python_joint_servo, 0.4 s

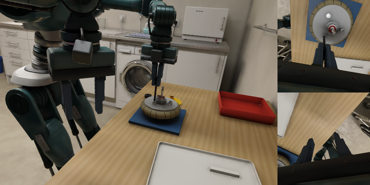R joints 72 96 -77 125 -92 85 -100, 307 -410 182, 0 0 -100, -77 -64 1, 49. L joints 87 -5 -95 75 -92 84 -21, 427 -108 153, 0 -1 -100, 98 -18 0, 5. Torso joints 437. Base. Camera 463 -737 371, -14 91 -38, 98 17 6
right.servo_j([1.252, 1.678, -1.350, 2.188, -1.600, 1.478, -1.745])
right.gripper.move(0.049)
left.servo_j([1.510, -0.080, -1.661, 1.311, -1.601, 1.464, -0.359])
left.gripper.move(0.005)
torso.move(0.437)
base.move(0.000, 0.000, 0.000)

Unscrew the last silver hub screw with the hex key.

left.servo_j([1.514, -0.069, -1.668, 1.331, -1.592, 1.458, -1.287])
left.gripper.move(0.000)
